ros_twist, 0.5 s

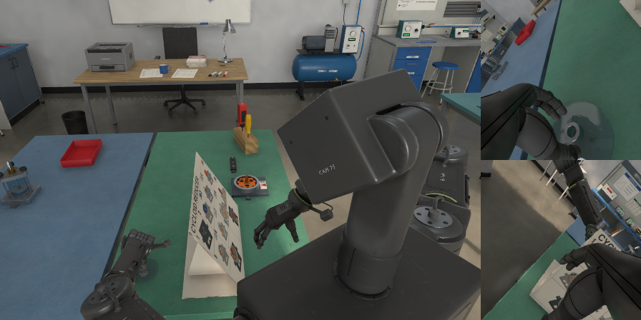R 372 -151 240, 0 0 -100, 42 91 0, 81, tips 12 -10 103, 20 89 104, 5 89 105, -8 34 55, -19 34 49. L 690 133 33, 0 1 -100, -100 0 0, 42, tips 12 -12 105, 20 -67 105, 5 -67 106, -9 -34 56, -18 -33 50. Base. Camera -88 270 854, 71 -47 -51, -55 -83 0

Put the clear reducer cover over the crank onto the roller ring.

right_twist: {linear: {x: -0.001, y: 0.000, z: 0.000}, angular: {x: 0.00, y: 0.00, z: 0.00}}
right_gripper: {position: 0.081}
right_thumb: {thumb_x: 0.000, thumb_y: 0.000, thumb_z: 0.000}
right_index: {index_x: 0.000, index_y: 0.000, index_z: 0.000}
right_middle: {middle_x: 0.000, middle_y: 0.000, middle_z: 0.000}
right_ring: {ring_x: 0.000, ring_y: 0.000, ring_z: 0.000}
right_little: {little_x: 0.000, little_y: 0.000, little_z: 0.000}
left_twist: {linear: {x: -0.001, y: -0.001, z: -0.019}, angular: {x: 0.00, y: 0.00, z: 0.00}}
left_gripper: {position: 0.041}
left_thumb: {thumb_x: 0.000, thumb_y: -0.002, thumb_z: 0.000}
left_index: {index_x: 0.000, index_y: 0.003, index_z: 0.000}
left_middle: {middle_x: 0.000, middle_y: 0.003, middle_z: 0.000}
left_ring: {ring_x: 0.000, ring_y: 0.000, ring_z: 0.000}
left_little: {little_x: 0.000, little_y: 0.000, little_z: 0.000}
cmd_vel: {linear: {x: 0.000, y: 0.000}, angular: {z: 0.000}}
